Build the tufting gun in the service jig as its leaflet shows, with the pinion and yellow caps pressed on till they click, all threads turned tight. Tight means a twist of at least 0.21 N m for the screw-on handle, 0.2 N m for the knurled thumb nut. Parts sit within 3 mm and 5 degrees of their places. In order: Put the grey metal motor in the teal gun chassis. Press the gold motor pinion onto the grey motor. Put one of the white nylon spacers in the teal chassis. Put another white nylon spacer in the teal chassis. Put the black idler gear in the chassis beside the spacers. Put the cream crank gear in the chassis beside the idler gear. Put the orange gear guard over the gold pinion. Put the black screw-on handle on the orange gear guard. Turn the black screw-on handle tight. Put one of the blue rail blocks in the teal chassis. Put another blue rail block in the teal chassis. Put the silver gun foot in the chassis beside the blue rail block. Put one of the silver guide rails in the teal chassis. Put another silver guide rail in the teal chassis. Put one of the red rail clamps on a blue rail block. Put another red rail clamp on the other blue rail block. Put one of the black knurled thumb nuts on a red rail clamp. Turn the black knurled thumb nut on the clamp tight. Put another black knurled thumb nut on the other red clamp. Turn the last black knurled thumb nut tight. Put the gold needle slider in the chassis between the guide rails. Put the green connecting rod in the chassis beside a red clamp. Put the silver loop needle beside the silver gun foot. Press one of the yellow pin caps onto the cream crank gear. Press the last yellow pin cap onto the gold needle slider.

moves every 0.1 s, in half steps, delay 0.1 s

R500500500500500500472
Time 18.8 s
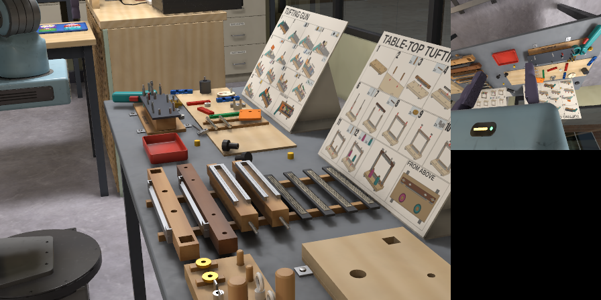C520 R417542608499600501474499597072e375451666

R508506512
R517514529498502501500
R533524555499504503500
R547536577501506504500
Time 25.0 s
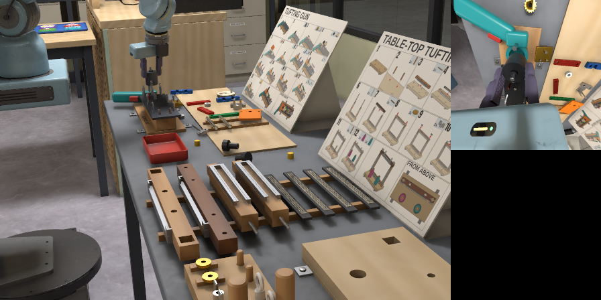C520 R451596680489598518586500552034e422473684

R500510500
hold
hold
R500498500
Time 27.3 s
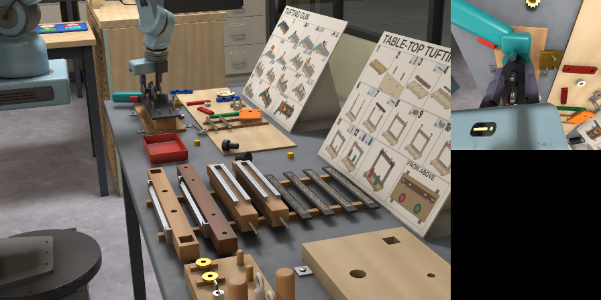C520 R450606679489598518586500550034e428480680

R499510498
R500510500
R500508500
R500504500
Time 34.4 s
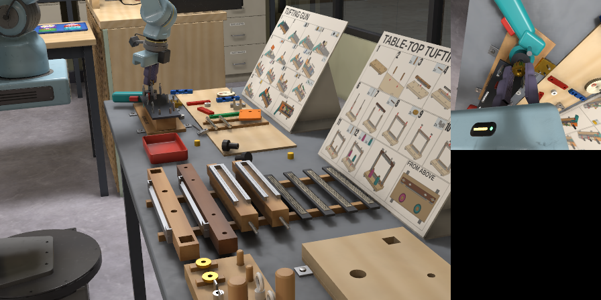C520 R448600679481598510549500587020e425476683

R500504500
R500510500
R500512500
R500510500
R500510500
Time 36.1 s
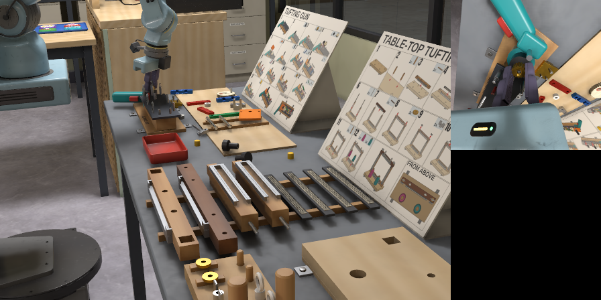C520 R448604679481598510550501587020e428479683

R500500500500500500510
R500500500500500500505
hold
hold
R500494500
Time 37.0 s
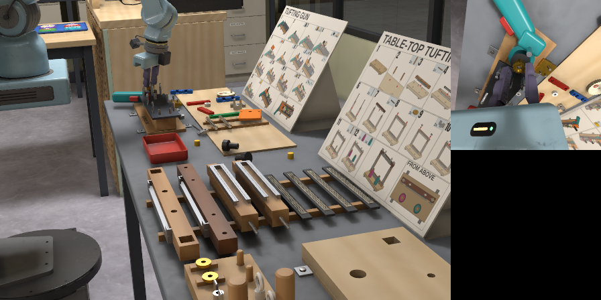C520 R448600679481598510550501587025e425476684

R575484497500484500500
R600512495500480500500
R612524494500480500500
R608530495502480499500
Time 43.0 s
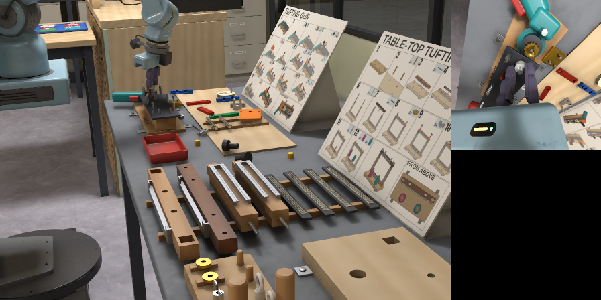C520 R450600671481598511550500587016e425477678

R500512500
R500512500
R500512500
R500512500
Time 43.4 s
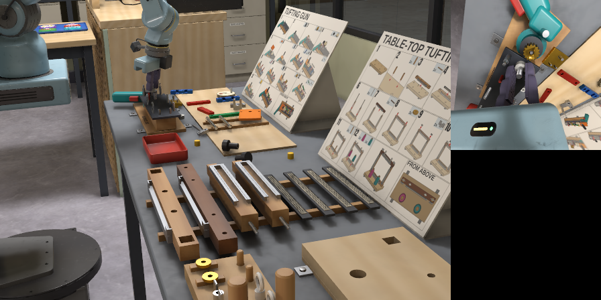C520 R450603671481598511550500587016e427479678

R500510500
R500510500
R500508500
hold
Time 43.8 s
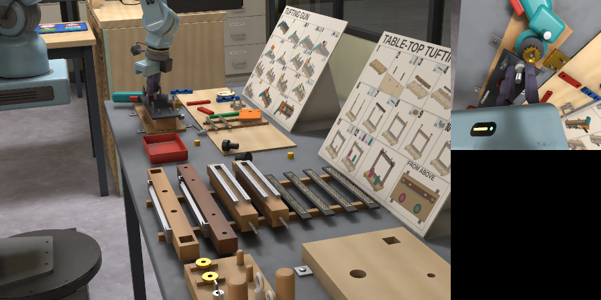C520 R450605671482598510550500587016e428480677

hold
R500500500
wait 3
R500500500500500500510
R500500500500500500505
hold
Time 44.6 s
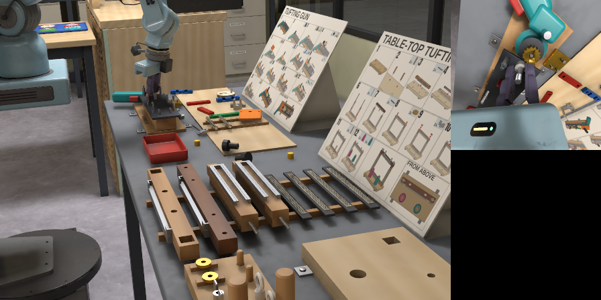C520 R450605671482598510550500587017e428480677

hold
R500496500
R500476500
R503456498499496503504
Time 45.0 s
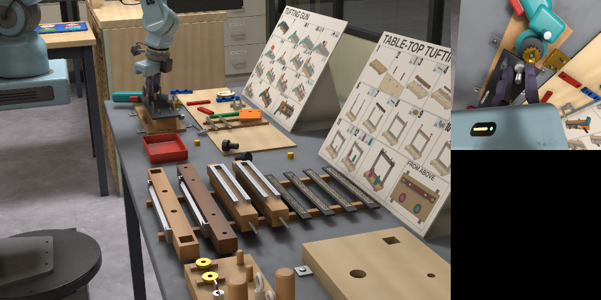C520 R450605671482598510550500587021e428480678

R518450483502478506500
R536460468505458511500
R551476451506440515500
R559494441504428519500
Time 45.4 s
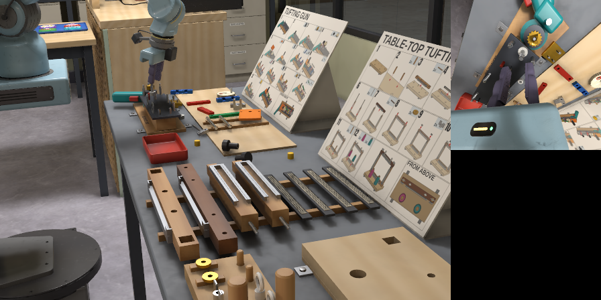C520 R454595668476597509535501594025e425477678

R560522440501426519500
R555546446500434517500
R537560462499456513500
R518564483499478506500
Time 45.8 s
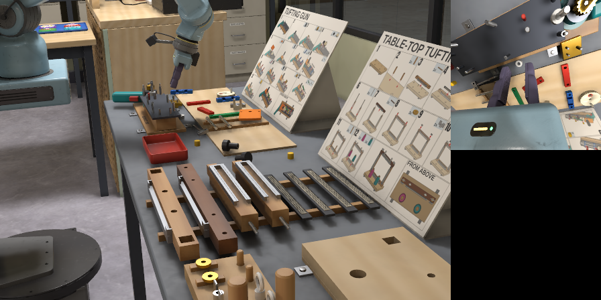C520 R466599655461592493483500599025e435489674

R505550494
R500530500
R500512500
hold
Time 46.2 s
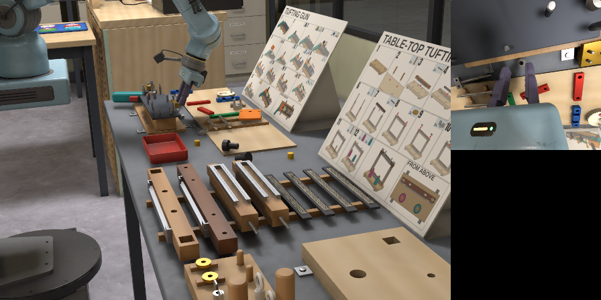C520 R469609653460591489474500596025e441498673

hold
hold
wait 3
R500518500
R502536499
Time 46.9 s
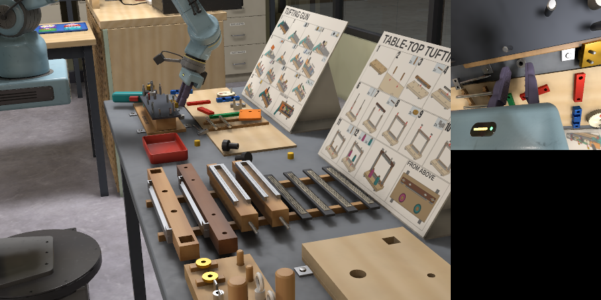C520 R469609653460591489474500596025e441498673

R502540499
R500536500500500500484
R502520499
R502508496
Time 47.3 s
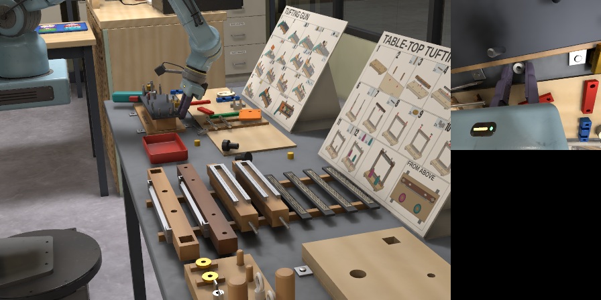C520 R469618653460591489474500596018e444504672

hold
hold
R500500500500500500493
hold
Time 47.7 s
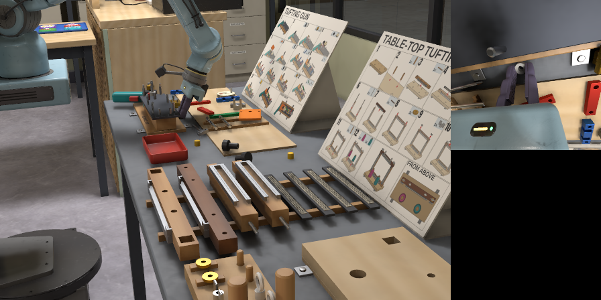C520 R469618652460591489474500596015e444505672

hold
R500474500
R498444501
R489412505500510500500
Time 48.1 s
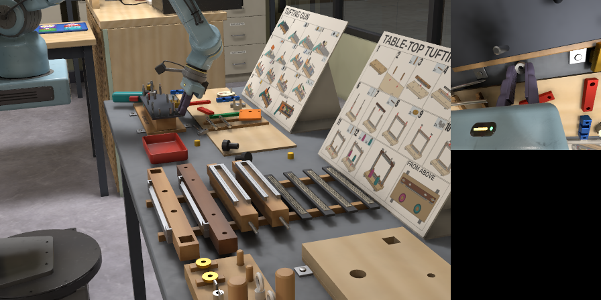C520 R469614652460591489474500596015e444503672

R473398511500524500500
R448422523500546500500
R430460533501562502500
R437492531501558502500
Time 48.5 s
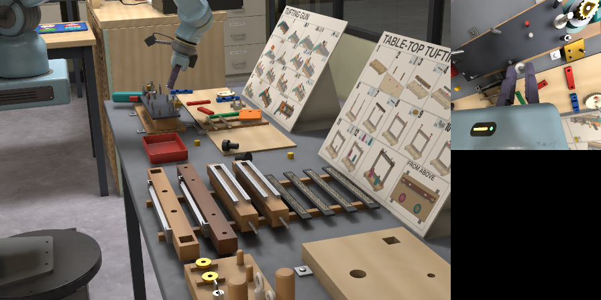C520 R461597656459591499499500600015e434488674

R453508523501542502500
R475516512501524502500
R491516504500510500500
R498512501
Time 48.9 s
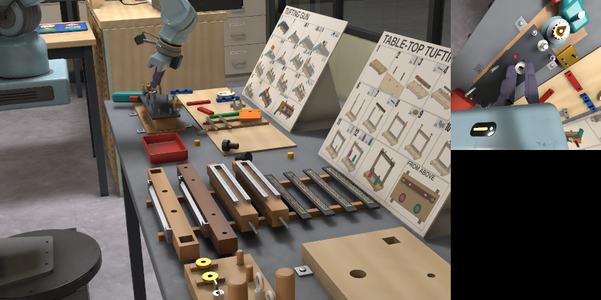C520 R453598660460591510525500597015e431484673

hold
hold
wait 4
R499502498
R499506498
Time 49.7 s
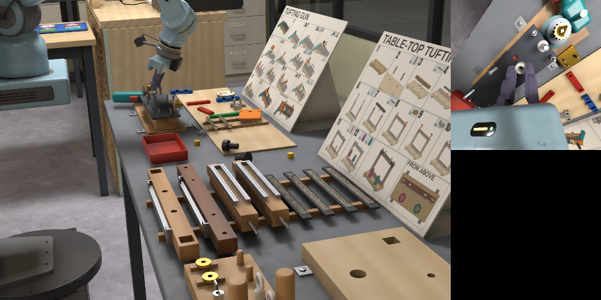C520 R453599660460591510525500597015e431484672

R499508498
R499510498
R500510500
R500512500
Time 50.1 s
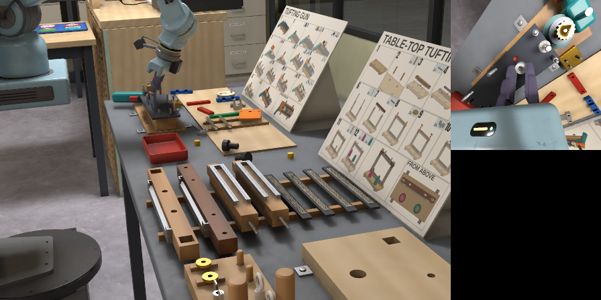C520 R452601660460591510526500597015e432485672

R500512500
R502512499
R500512500
R500510500
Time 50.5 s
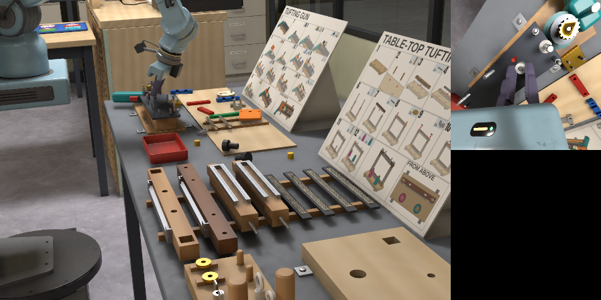C520 R452604660460591510526500597015e433487672

R500510500
R500512500
hold
hold
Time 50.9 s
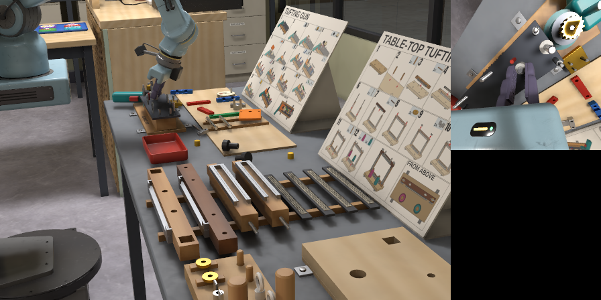C520 R452605660460591510526500597015e434489671

R500500500
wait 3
R500500500500500500510
R500500500500500500506
hold
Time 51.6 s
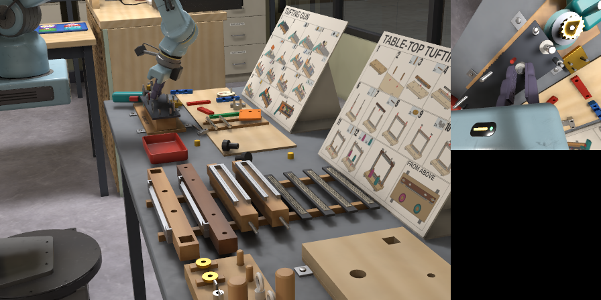C520 R452605660460591510526500597017e434489671

hold
R500496500
R500478500
R501454502
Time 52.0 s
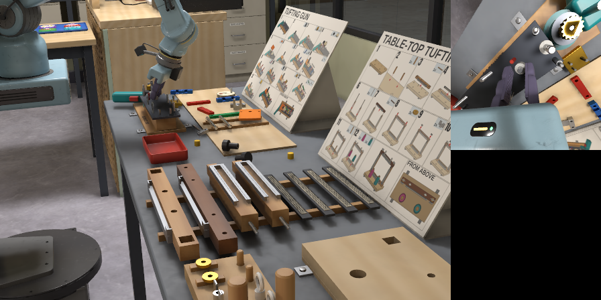C520 R452605660460591510526500597021e434488671

R502420503
R508398509500494500524
R525404526499480498500
R550426548501468497500
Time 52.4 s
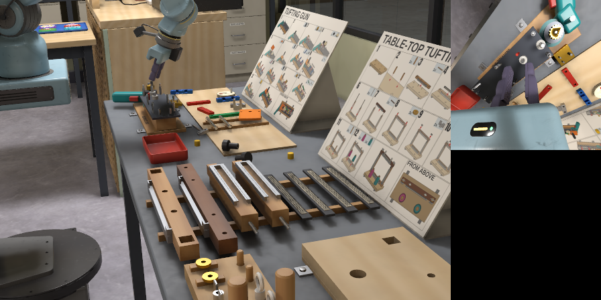C520 R453589661460591510524500597023e426479674

R571460568499454496500
R583486579500444493500
R585502585500444493500
R586502584501444494500
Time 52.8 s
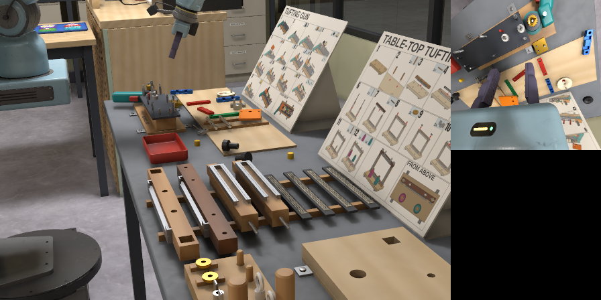C520 R467579674463593497492500600046e426477684

R587502586503442493500
R589504585504442492500
R586502584504444492500
R587502586504444492500
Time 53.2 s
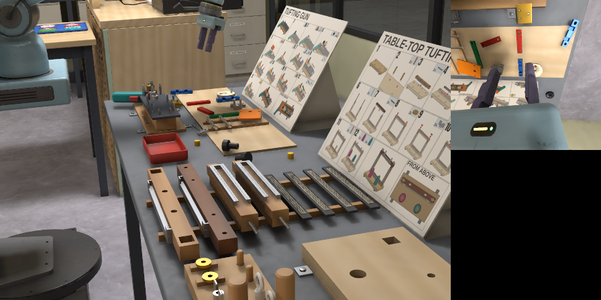C520 R484579690470594485456500590045e433485694

R587502586505442494500
R587504586505442494500
R585508582505444494500
R580516579507448495500
